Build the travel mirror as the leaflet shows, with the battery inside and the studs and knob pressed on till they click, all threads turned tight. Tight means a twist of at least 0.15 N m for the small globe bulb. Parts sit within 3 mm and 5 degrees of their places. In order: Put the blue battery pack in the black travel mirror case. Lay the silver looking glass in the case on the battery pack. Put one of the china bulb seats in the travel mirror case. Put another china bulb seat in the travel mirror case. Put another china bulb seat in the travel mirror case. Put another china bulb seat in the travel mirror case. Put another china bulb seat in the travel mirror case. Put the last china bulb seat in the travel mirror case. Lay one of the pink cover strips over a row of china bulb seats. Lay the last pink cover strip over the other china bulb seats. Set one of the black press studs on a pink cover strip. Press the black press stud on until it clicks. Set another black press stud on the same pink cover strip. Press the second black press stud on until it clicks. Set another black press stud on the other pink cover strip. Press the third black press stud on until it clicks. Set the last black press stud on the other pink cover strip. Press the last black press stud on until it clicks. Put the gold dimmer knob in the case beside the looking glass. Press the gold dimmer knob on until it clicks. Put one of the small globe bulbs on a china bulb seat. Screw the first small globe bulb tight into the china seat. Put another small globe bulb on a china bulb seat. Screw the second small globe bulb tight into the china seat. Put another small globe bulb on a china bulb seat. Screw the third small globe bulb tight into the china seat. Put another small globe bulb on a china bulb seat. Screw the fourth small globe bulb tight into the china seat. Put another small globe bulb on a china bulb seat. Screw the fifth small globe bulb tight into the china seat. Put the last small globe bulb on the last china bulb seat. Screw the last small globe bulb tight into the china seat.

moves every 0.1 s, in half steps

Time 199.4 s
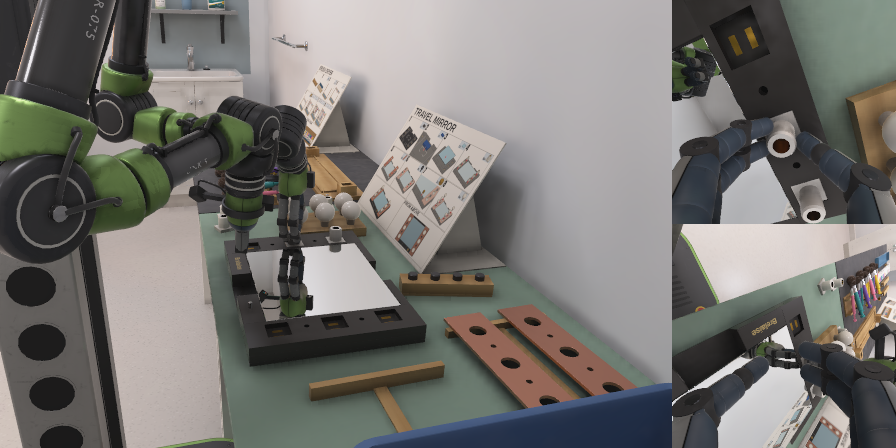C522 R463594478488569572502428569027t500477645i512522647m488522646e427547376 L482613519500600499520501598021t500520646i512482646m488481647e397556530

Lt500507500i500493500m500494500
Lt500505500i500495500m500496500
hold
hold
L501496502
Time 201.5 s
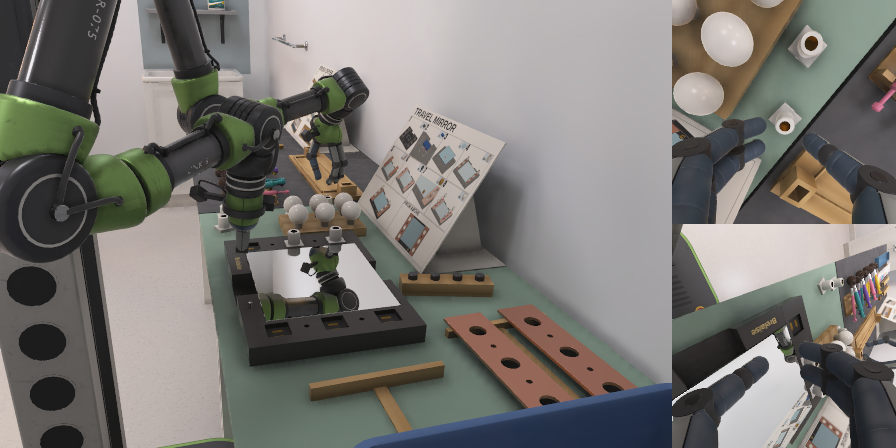C522 R463594478488569572502428569027t500477645i512522647m488522646e427547376 L497605592500600498427501569033t500526646i512476646m488476647e438557534

L502530517
L498514505502498499500
hold
hold
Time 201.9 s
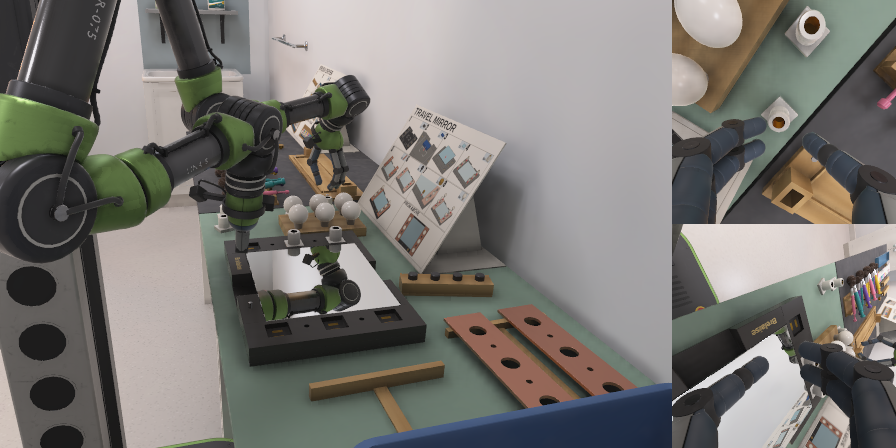C522 R463594478488569572502428569027t500477645i512522647m488522646e427547376 L497609594500600499426501567033t500526646i512476646m488476647e439557535

hold
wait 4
L500514496
L501530493503500501500
L503544492
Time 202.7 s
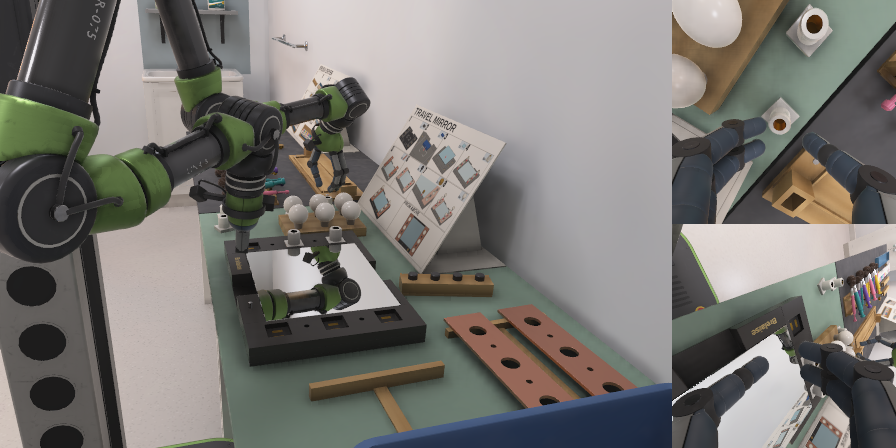C522 R463594478488569572502428569027t500477645i512522647m488522646e427547376 L497611594500600499426500567033t500526646i512476646m488476647e439557534

L501546493
L500540496
L499530498
L497518499
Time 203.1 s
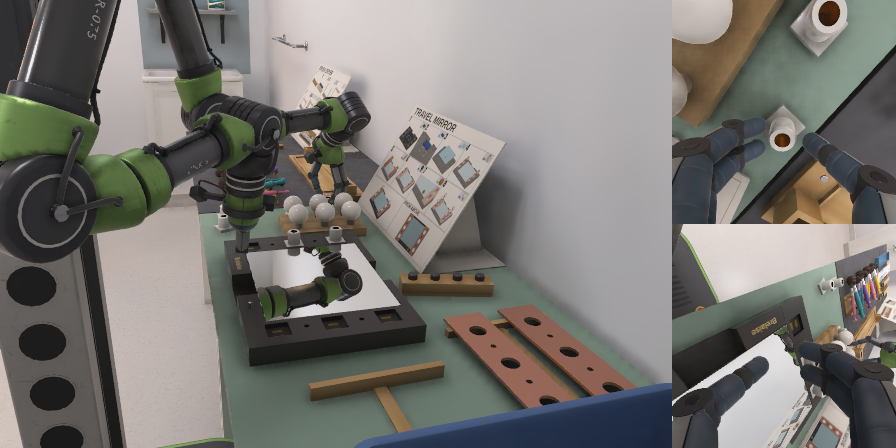C522 R463594478488569572502428569027t500477645i512522647m488522646e427547376 L498618593499600500426499567033t500526646i512476646m488476647e439557534

hold
L497502499
hold
hold
Lt500495500i500505500m500506500
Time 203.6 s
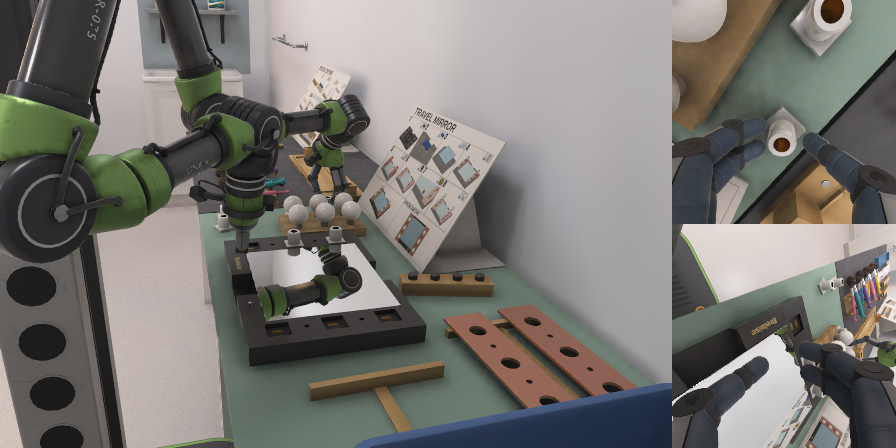C522 R463594478488569572502428569027t500477645i512522647m488522646e427547376 L498619593500600500426500567033t500526646i512476646m488476647e439557534

hold
Lt500495500m500506500
Lt500495500i500505500m500506500
Lt500495500i500505500m500506500
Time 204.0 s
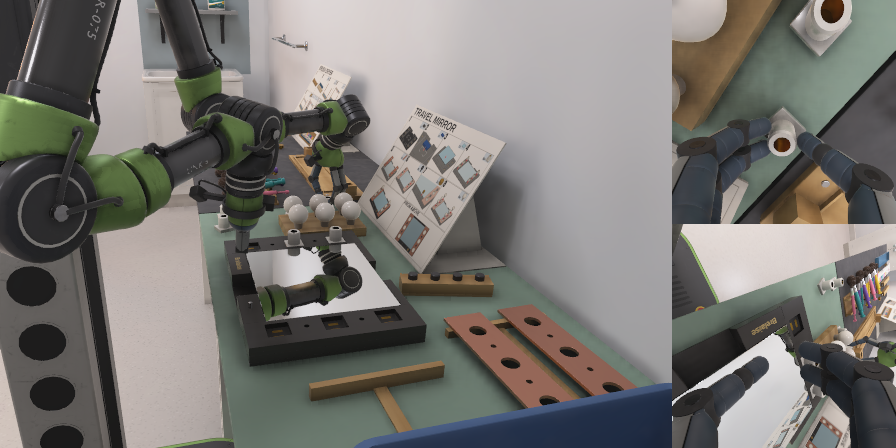C522 R463594478488569572502428569027t500477645i512522647m488522646e427547376 L498619593500600500426500567022t500520646i512481646m488482647e439557534

Lt500495500m500506500
Lt500500499i500502500m500501499
Lt500494498i500504499m500506498
Lt500488495i500508497m500510496
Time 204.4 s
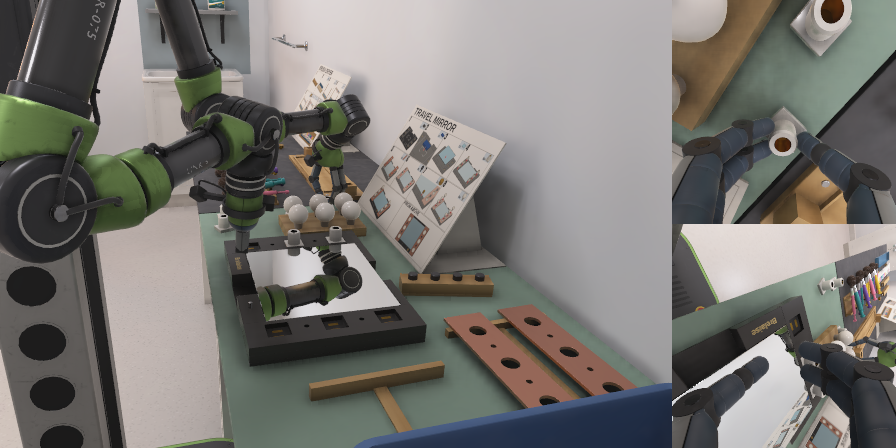C522 R463594478488569572502428569027t500477645i512522647m488522646e427547376 L498619593500600500426500567018t500519646i512483647m488484647e439557534

Lt500483493i500511496m500513495
L498484496500502500500m500513495
L496456493500506500500t500485494i500511496
L491422482500516500500t500488496i500509497m500512496
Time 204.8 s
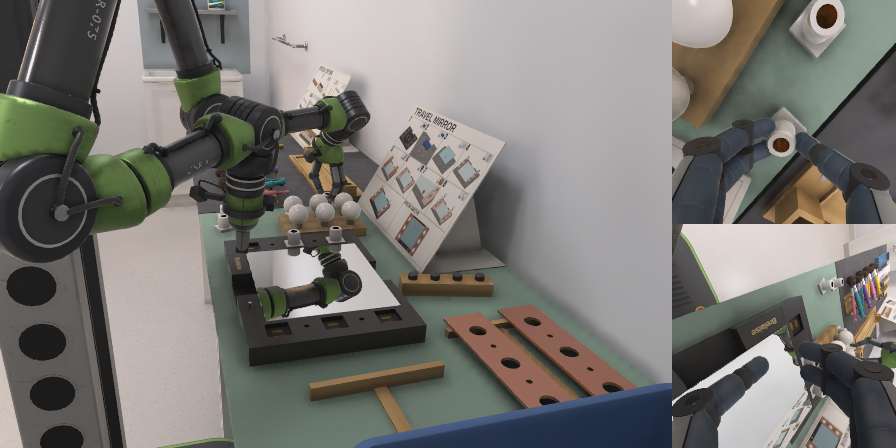C522 R463594478488569572502428569027t500477645i512522647m488522646e427547376 L498615593500600500427500569016t500517645i512484646m488484647e438557534

L483394468500526500500t500491497i500508497m500510496
L472382447500540500500t500490497m500511496
L460384419500552500500t500488496i500509497m500512496
L446406393500562500500t500486495i500510496m500513495
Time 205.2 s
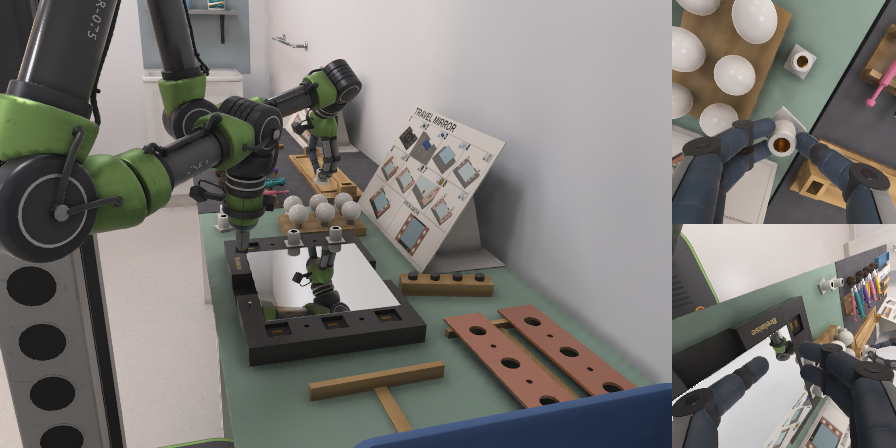C522 R463594478488569572502428569027t500477645i512522647m488522646e427547376 L493596583500600501446500584016t500517645i512484646m488484647e431558528

L437442371500568500500t500485494i500511496
L429474356500572500500
L426492349500574500500
L425498348498576501500
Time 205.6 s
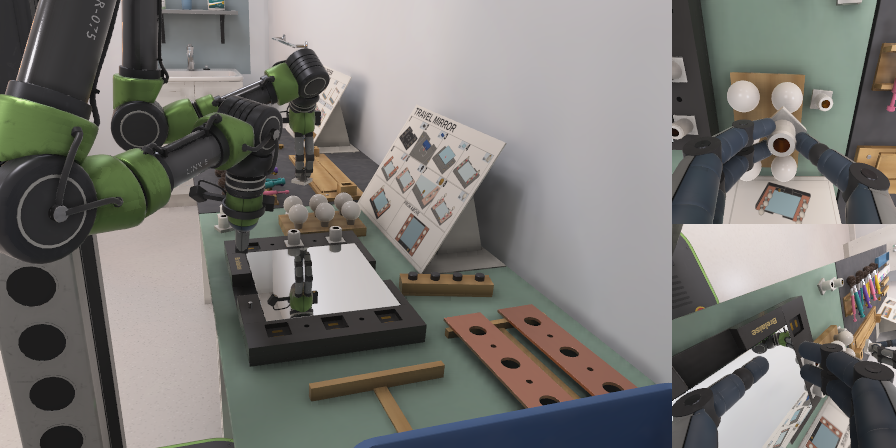C522 R463594478488568572502428569027t500477645i512522647m488522646e427547376 L482591559500600502485498599016t500517645i512484646m488484647e408558518

L427500347498576501500
L428502350498572501500
L432504357497566499500
L435512367497562499500
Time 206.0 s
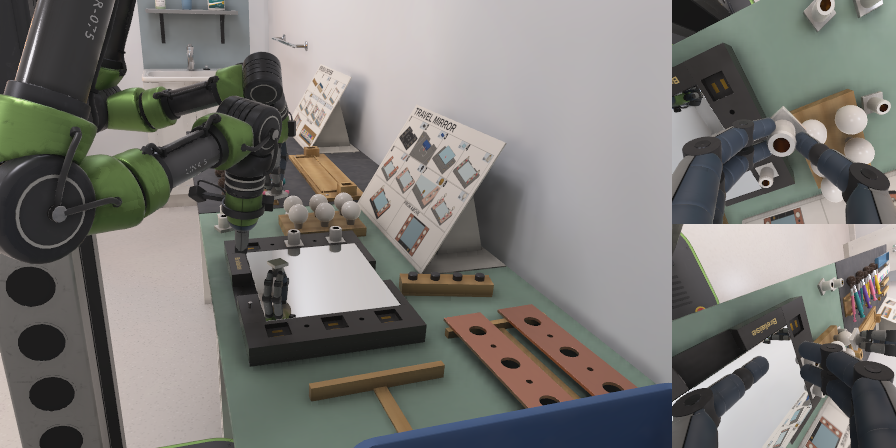C522 R463594478488568572502428569027t500477645i512522647m488522646e427547376 L470591534501600502526498597016t500517645i512484646m488484647e383551525

L441532379497556499500
L449552394498548501500
L459568418496540502500
L471574441496530502500
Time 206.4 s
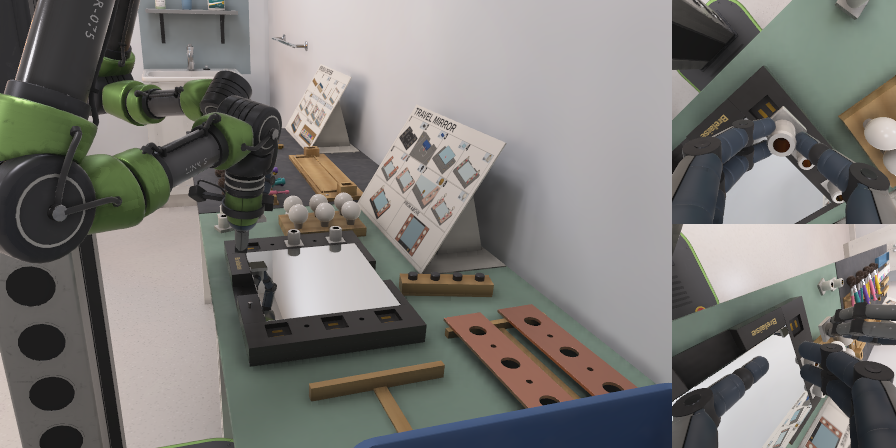C522 R463594478488569572502428569027t500477645i512522647m488522646e427547376 L462600517501600502551498586016t500517645i512484646m488484647e381547547

L482570462496518502500
L489556479498510501500
L494534489
Lt500487495
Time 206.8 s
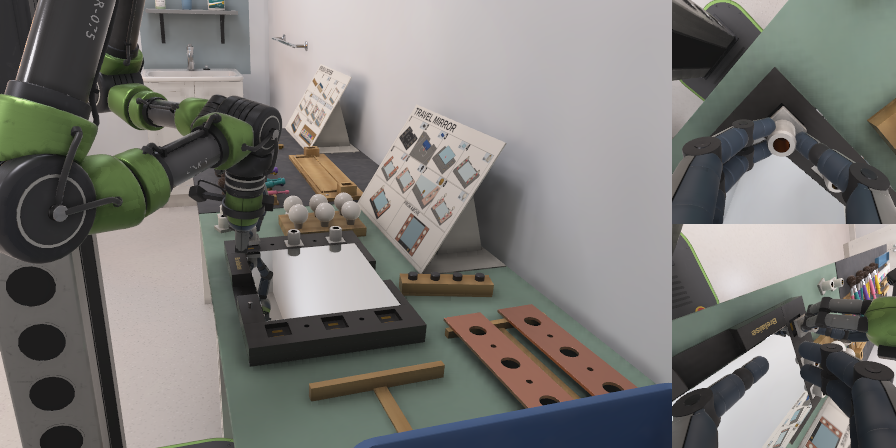C522 R463594478488569572502428569027t500477645i512522647m488522646e427547376 L460608513500600501557499582016t500517645i512484646m488484647e384546552

Lt500491497i500508497m500510496
hold
L500500500
hold
hold
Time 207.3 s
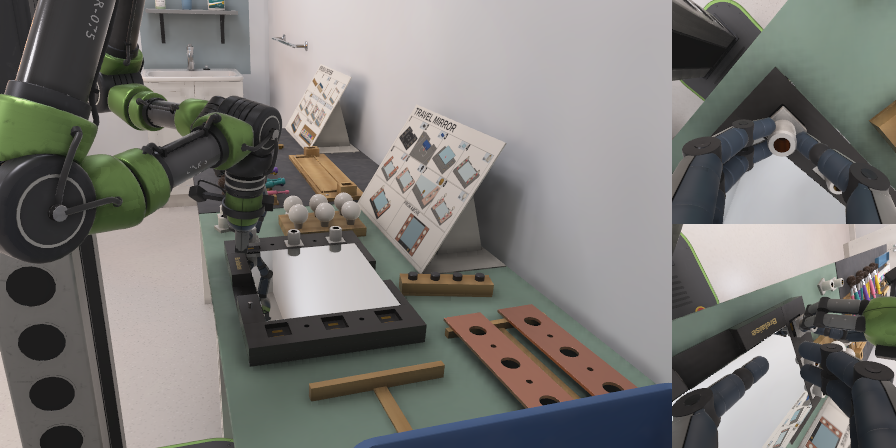C522 R463594478488569572502428569027t500477645i512522647m488522646e427547376 L460609513500600501557499582016t500517645i512484646m488484647e384546552

hold
L502500499
hold
hold
L500500500
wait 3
L500502500496498502500
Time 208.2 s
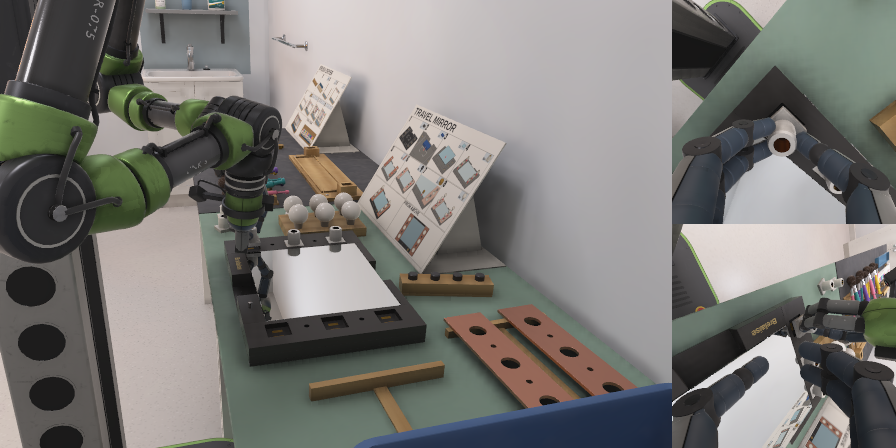C522 R463594478488569572502428569027t500477645i512522647m488522646e427547376 L460609513500600501557499582016t500517645i512484646m488484647e384546552

L500504500495496503500
L500508500
L499512498
L499514498
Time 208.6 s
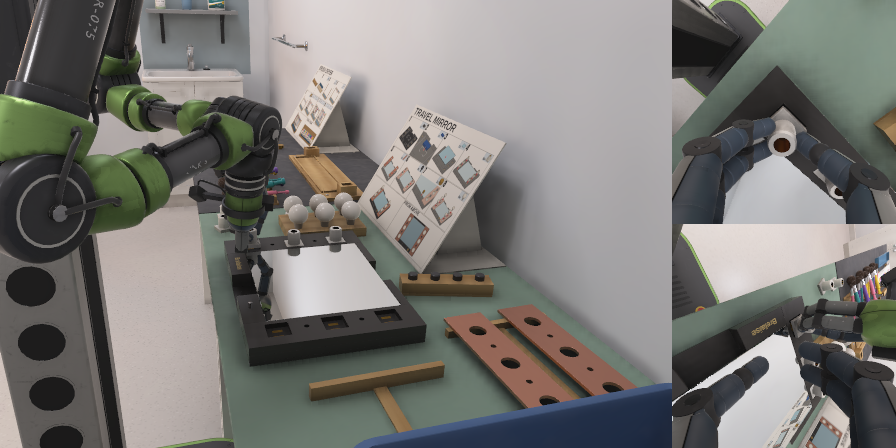C522 R463594478488569572502428569027t500477645i512522647m488522646e427547376 L460610513499600498555502583016t500517645i512484646m488484647e383546551

L500514500
L500512500
L500512500t500488496i500508497m500510497
Lt500486495i500509497m500510497
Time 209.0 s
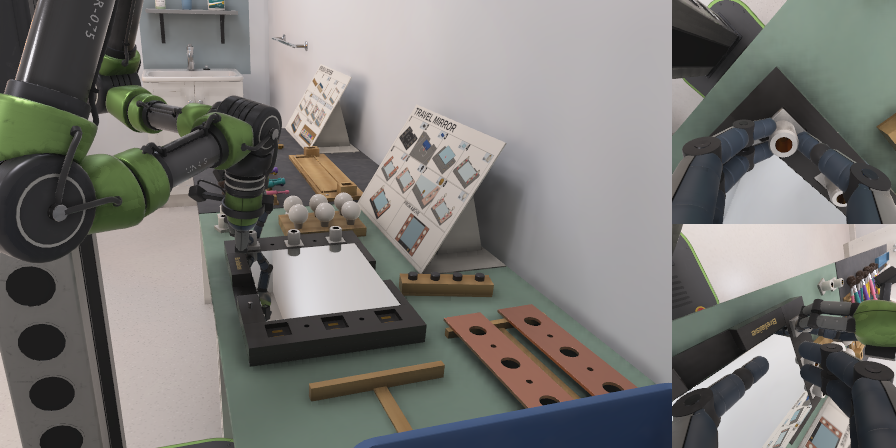C522 R463594478488569572502428569027t500477645i512522647m488522646e427547376 L460612513499600498555502583016t500518645i512485646m488485646e383546551

L501498497t500484494i500510497m500511497
Lm500512496
Li500511496
Lt500486495m500513495
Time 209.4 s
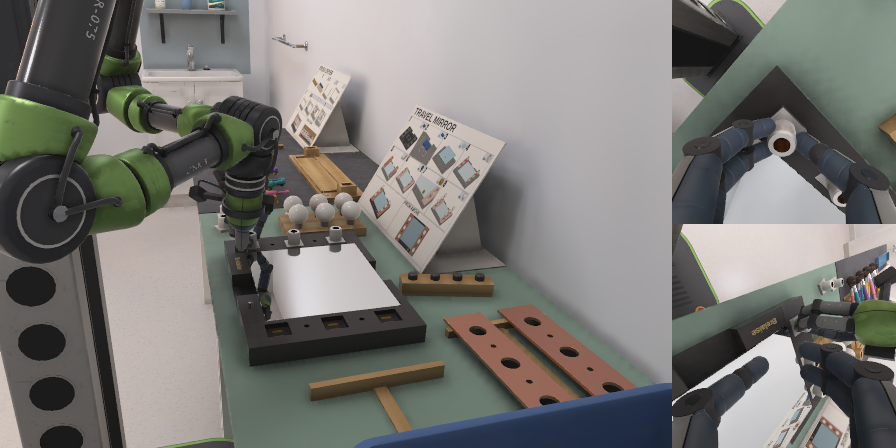C522 R463594478488569572502428569027t500477645i512522647m488522646e427547376 L460612513499600498555502583016t500517645i512484646m488484647e383546551

hold
hold
L502500499t500490497i500508497m500510496
L502502499
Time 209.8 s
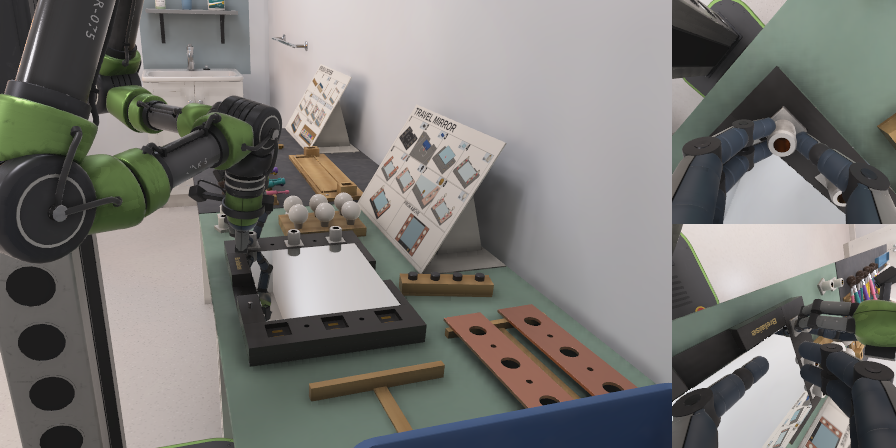C522 R463594478488569572502428569027t500477645i512522647m488522646e427547376 L460612513499600498555502583016t500517645i512484646m488484647e383546551

L500502500500498500500
L499502498500496500500
L499500498500498500500
L499500498500504500500
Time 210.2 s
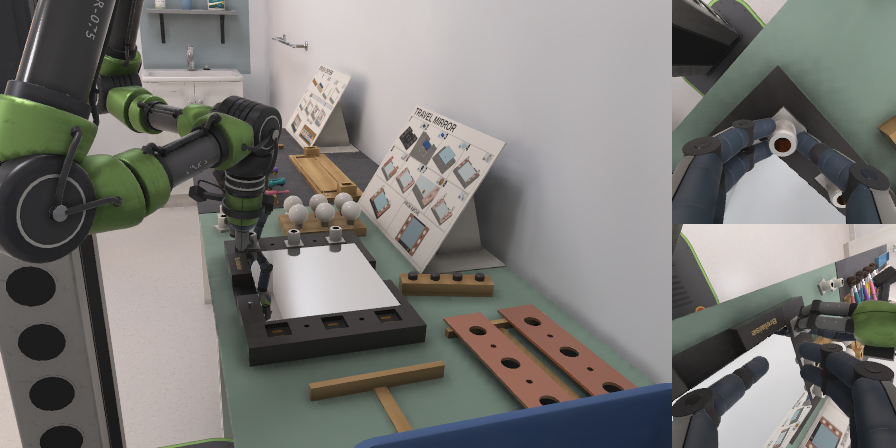C522 R463594478488569572502428569027t500477645i512522647m488522646e427547376 L460612513499600498554502584016t500518645i512484646m488485647e383547551

L499500498500508500500
L501500497500508500500
L501500497500504500500
L502500499500498500500
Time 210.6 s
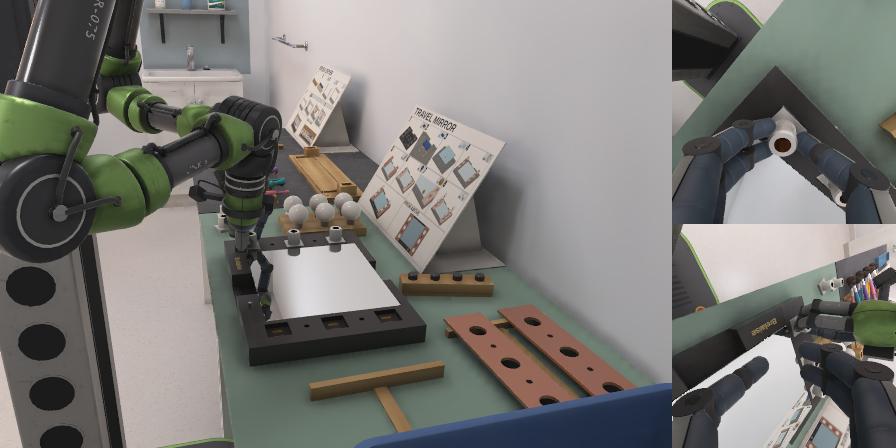C522 R463594478488569572502428569027t500477645i512522647m488522646e427547376 L460612513499600499557502582016t500518645i512484646m488485647e383546551

L502500499500492500500t500488496
L502500499500492500500t500486495i500510497m500511496
L500500500500496500500t500485494i500511496m500512495
L499500498500502500500t500487495i500510497m500511496
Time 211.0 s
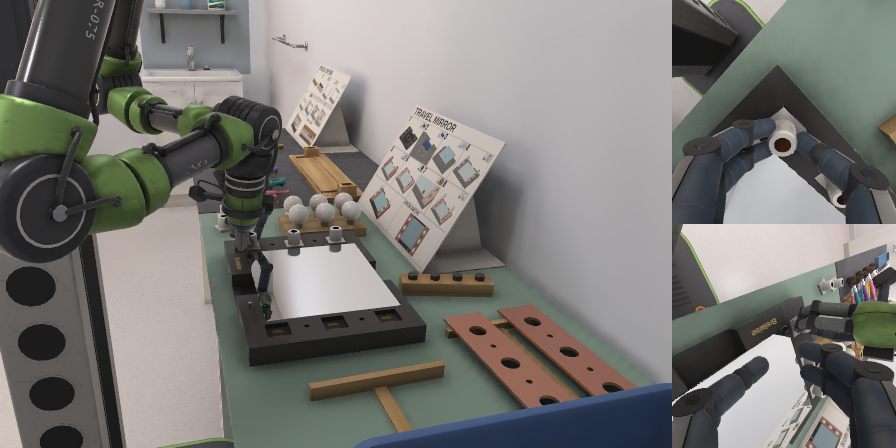C522 R463594478488569572502428569027t500477645i512522647m488522646e427547376 L460612513499600499554501584016t500518645i512484646m488485647e383547550

Lt500485494i500511496m500512495
Lt500490497i500507498m500509497
L500498500498502501500t500489496i500508497
Lt500488495i500509496m500511496
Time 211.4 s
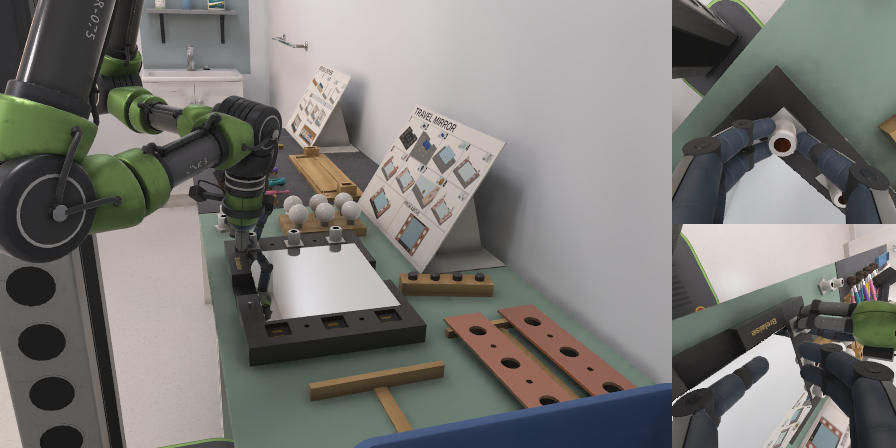C522 R463594478488569572502428569027t500477645i512522647m488522646e427547376 L460612513499600499556502583016t500518645i512484646m488484647e383547551

Lt500489496i500508497m500510496
Lt500490496
L499500498t500490497m500509497
L499500498502500499500
L499502498
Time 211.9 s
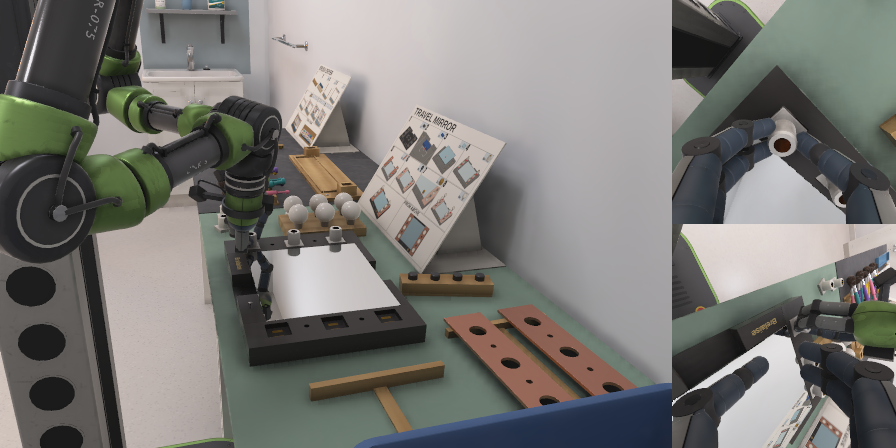C522 R463594478488569572502428569027t500477645i512522647m488522646e427547376 L460612513499600498556502583016t500518645i512484646m488484647e383547551

L499504498t500489496m500510496
L499506498m500509497
hold
hold
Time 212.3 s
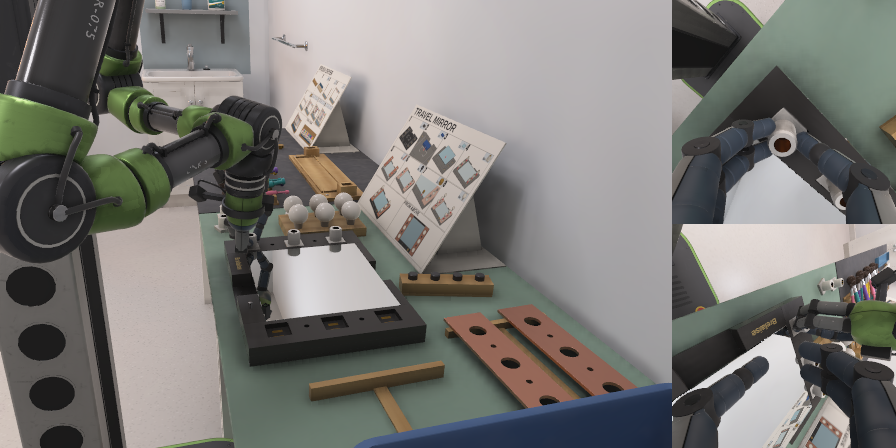C522 R463594478488569572502428569027t500477645i512522647m488522646e427547376 L460613513499600499556501583016t500518645i512484646m488484647e383547551

Lt500487496i500509497m500511496
Lt500486494i500510496m500512495
Lt500485494i500511496
Lt500489496i500508497m500509496
Lt500496499i500503499m500503499
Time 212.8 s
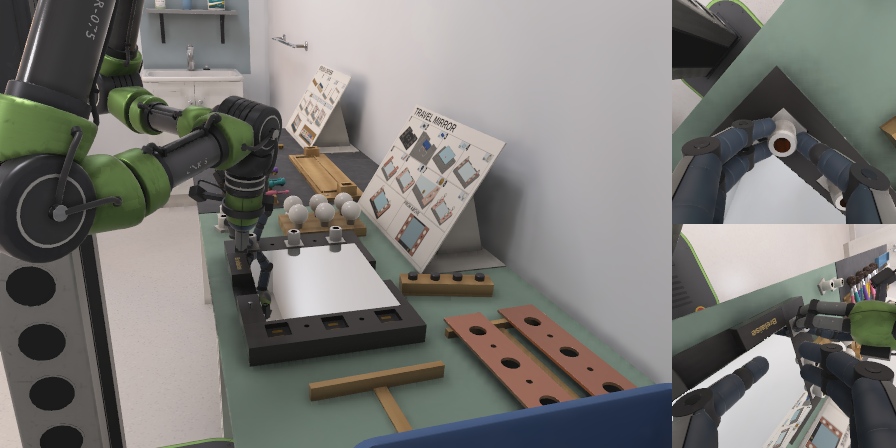C522 R463594478488569572502428569027t500477645i512522647m488522646e427547376 L460613513499600499556501583016t500517645i512484646m488485647e383547551

Lt500501500i500499500m500499500
Lt500502500i500498500m500498500
Lt500503500i500497500m500497500
Lt500504500i500496500m500496500
Lt500506500i500494500m500492500
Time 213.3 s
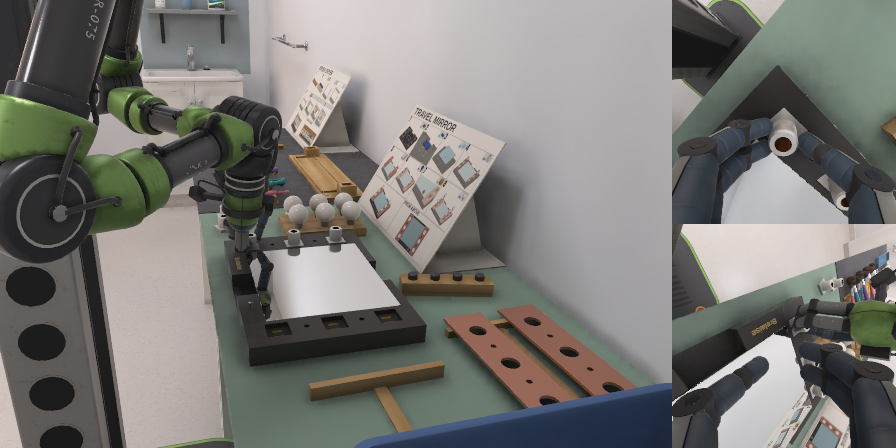C522 R463594478488569572502428569027t500477645i512522647m488522646e427547376 L460613512499600499556501583023t500521645i512481646m488481647e384547551

Lm500494500
Lt500503500
hold
R502500499 L499496503500498500500i500499501
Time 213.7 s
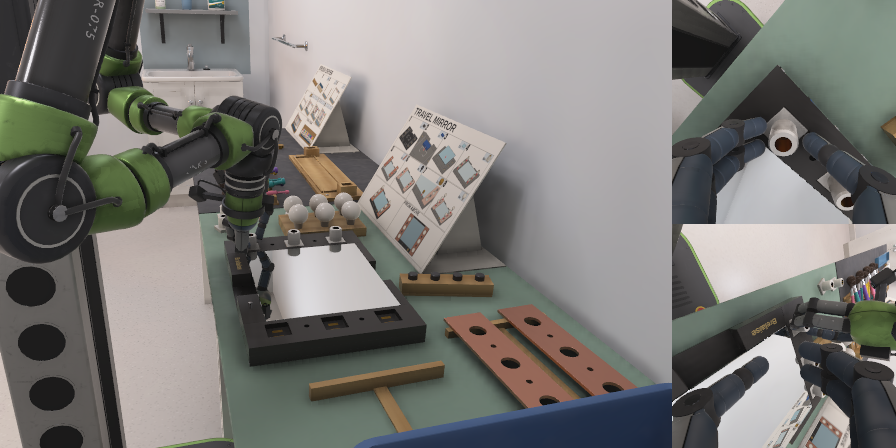C522 R463594478488569572502428569027t500477645i512522647m488522646e427547376 L460613512499600499556501583033t500526645i512476646m488476647e383547551

R511496494500502500500 L496480513495486498500
R520494492499504498500 L488464529490468494500
R531490486499508498500 L482462548484444490500
R536488483501510497500 L478470561480424488500
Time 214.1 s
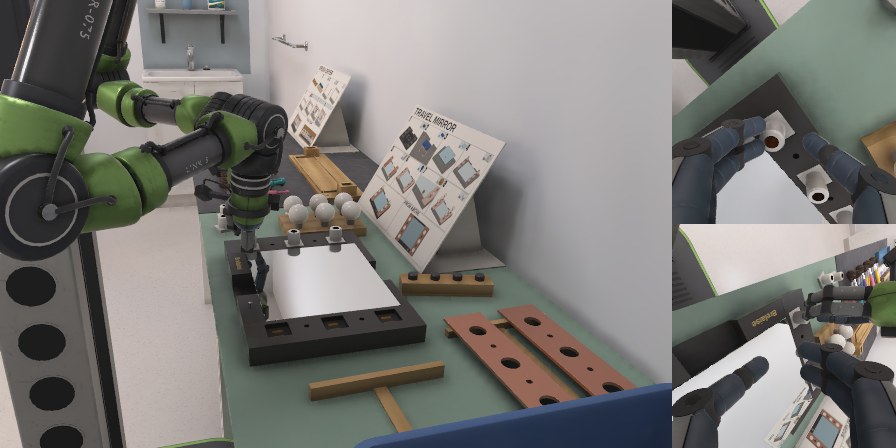C522 R467593476490569572504428569027t500477645i512522647m488522646e425547377 L458608518503600493537506593034t500526645i512475647m488475647e377544549

R544484481501512497500 L484480565479410486500
R550484479500514496500 L496484561480406483500
R559482474500516496500 L512486557483406480500
R564482471500518496500 L522488556483406477500
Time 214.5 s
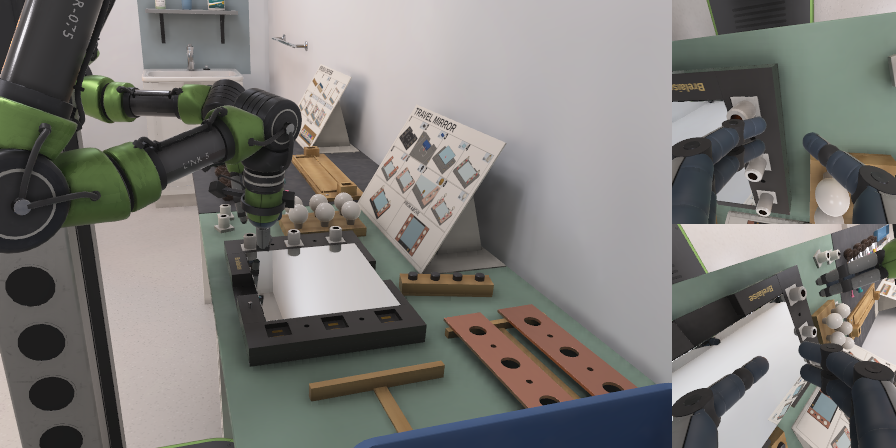C522 R476590472498569573508428569027t500477645i512522647m488522646e419547382 L458605528520597487485517597034t500526645i512475647m488475647e365541532

R568480471500520496500 L531488556483406473500
R568478471499522494500 L538486555482406471500
R570478470499524494500 L542486555483408468500
R570478470499526494500 L548486554482410466500
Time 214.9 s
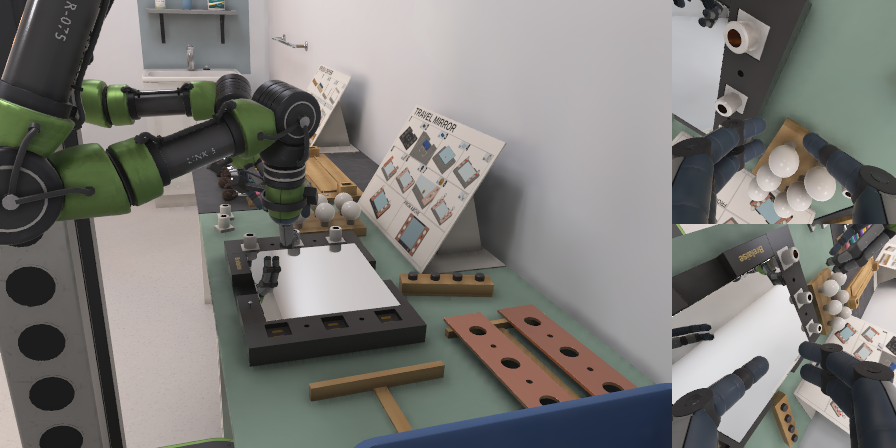C522 R488587467509569572514427567027t500477645i512522647m488522646e415548391 L465603537542590494440533573034t500526645i512475647m488475647e367542514

R572478469499526494500 L553486554481410465500
R572478469499526494500 L557486554481412463500
R572478469499528494500 L560484554480412461500
R570478470498528492500 L565484554480412461500
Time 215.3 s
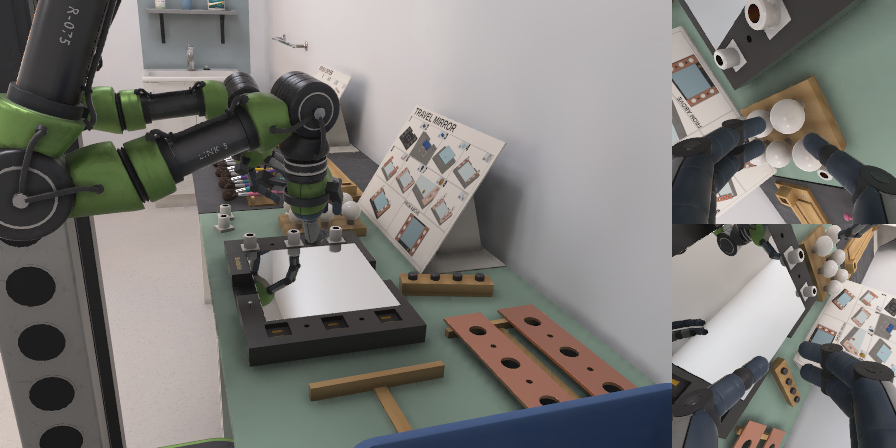C522 R500583462522568569522427565027t500477645i512522647m488522646e415551399 L476600547560579512422555531034t500526645i512475647m488475647e374545506

R569480468498528492500 L567484555478412462500
R568480467498528492500 L569484554473412462500
R566480463499530494500 L572482555472412463500
R565478461499530494500 L572482555470412464500
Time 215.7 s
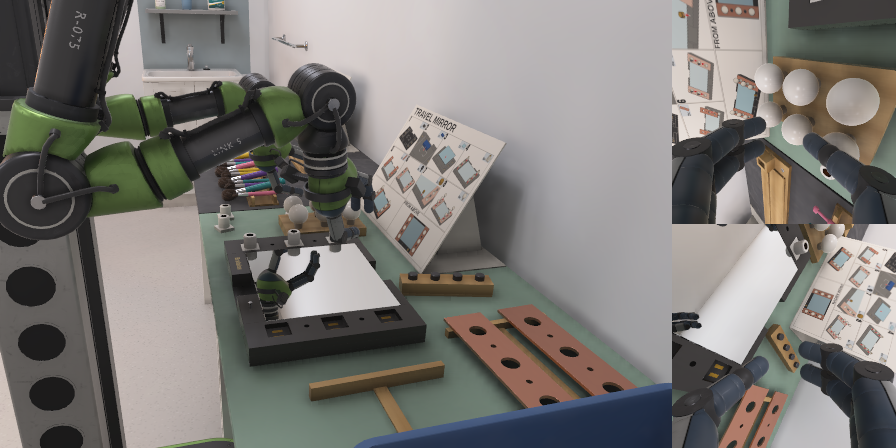C522 R512580456537568564530426561027t500477645i512522647m488522646e418553405 L488597557565568534433572482034t500526645i512475647m488475647e383550506

R564478458499530494500 L573482557466414466500
R563480456500530491500 L573482557464414467500
R561480452500530491500 L573482561462414470500
R557482450498530492500 L571480562458414472500
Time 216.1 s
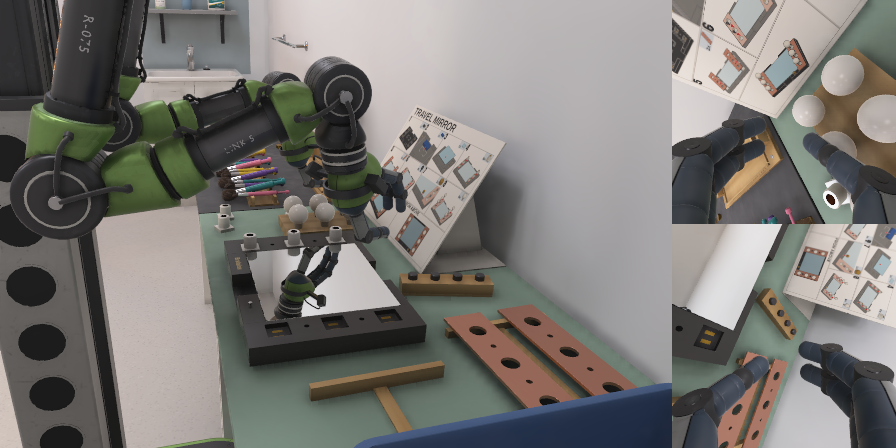C522 R522577449548566558536425556027t500477645i512522647m488522646e422554409 L499594566557565550463574444034t500526645i512475647m488475647e397555510

R556480448498530492500 L562480567457416475500
R553482445499530494500 L545482569457416478500
R552482444499528494500 L510488562454414481500
R548482441499528494500 L472496551454414486500
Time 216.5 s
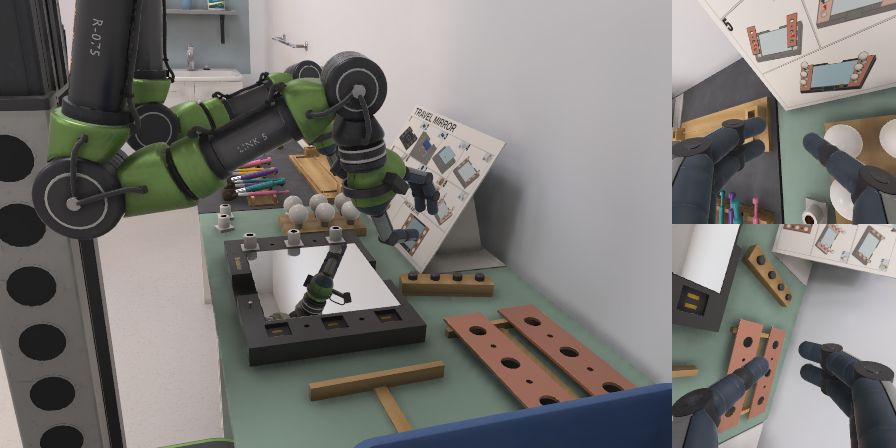C522 R533573439561564547543424549027t500477645i512522647m488522646e426556413 L506592579536574556514555418034t500526645i512475647m488475647e411559517

R546482437498528492500 L437502531451414489500
R543484435498528492500 L419508513450416490500
R540484434498526492500 L408510501449416493500
R537486438499524494500 L412510496450422495500
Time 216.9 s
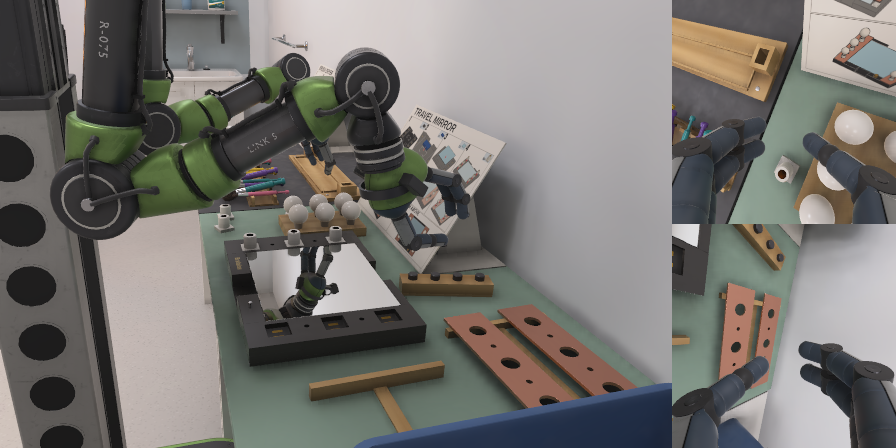C522 R541570428570561536547422542027t500477645i512522647m488522646e431557416 L492593581514588544557529423034t500526645i512475647m488475647e412559515

R524490456500518496500 L438508494464444496500
R512494476 L469504496481470499500
hold
hold
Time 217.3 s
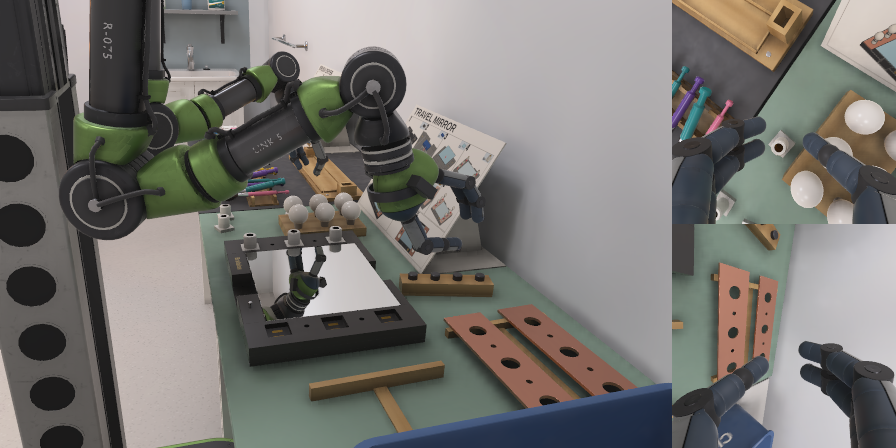C522 R544569423573561531548422539027t500477645i512522647m488522646e433558417 L487594580508593535571519432034t500526645i512475647m488475647e411558512

hold
hold
hold
L497498499
L496498500
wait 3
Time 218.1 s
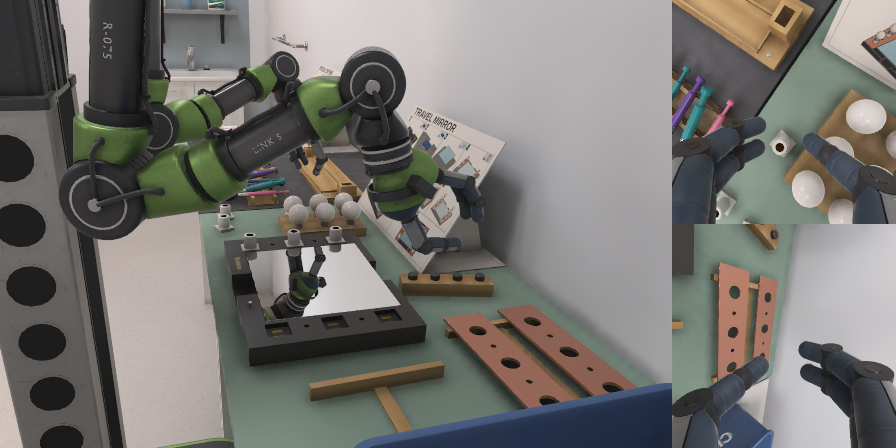C522 R544569423573561531548422539027t500477645i512522647m488522646e433558417 L486594580508593535571520432034t500526645i512475647m488475647e411558512

R509496479499506498500 L467504497481472499500
R520492460500512496500 L435510493465446498500
R526490446500516496500 L410514493453424496500
R525488444500516496500 L400516489451420496500
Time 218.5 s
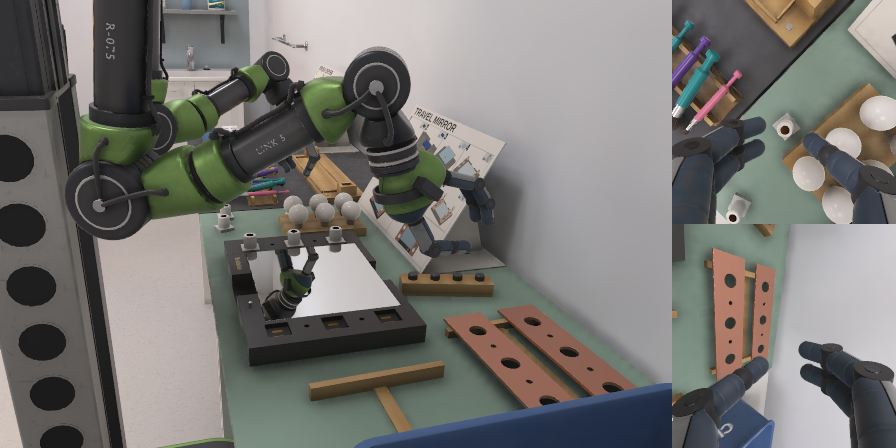C522 R547569418576559527549421537027t500477645i512522647m488522646e435558418 L478596579502598521586509449034t500526645i512475647m488475647e411558509

R522490448500516496500 L387518487458430497500
R521492453499514498500 L372522484468446499500
R518492457499512498500 L366526482482468500500
R516492462499510498500 L368528481
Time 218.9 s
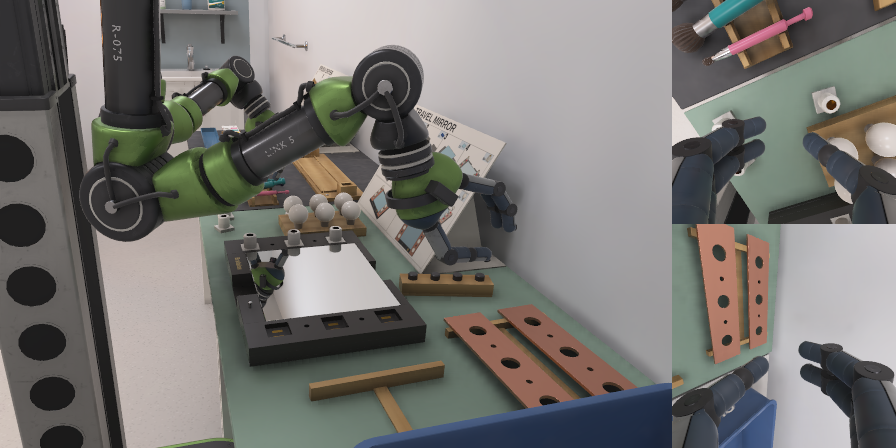C522 R551567410579558521550420533027t500477645i512522647m488522646e440559418 L457600577500600500598500481034t500526645i512475647m488475647e413556499

R514492466501508497500 L382530481
R514494470499508498500 L399530483501500502500
R511494474499506498500 L424534488
R508496480 L445534495
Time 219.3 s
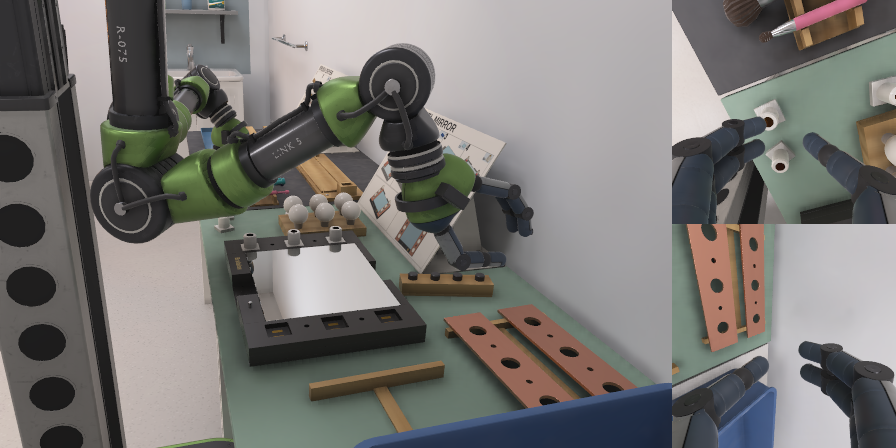C522 R553566404580557517551420531027t500477645i512522647m488522646e443559418 L440605574501600499599499483034t500526645i512475647m488475647e420554491

R504496487 L470526498
R502498495500502500500
R499498498 L495504498
hold
